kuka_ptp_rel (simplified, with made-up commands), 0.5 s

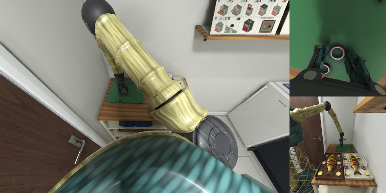R joints 116 -2 -13 94 31 -25 8, 765 -325 38, 1 0 -100, -65 -76 0, 56. Torso joints 826. Base. Head -40 51. Camera 109 -50 789, 49 -41 -77, -65 -76 0

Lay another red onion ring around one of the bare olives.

PTP_REL {A1 -0.44, A2 0.10, A3 0.05, A4 -0.37, A5 -0.01, A6 0.09, A7 0.02}
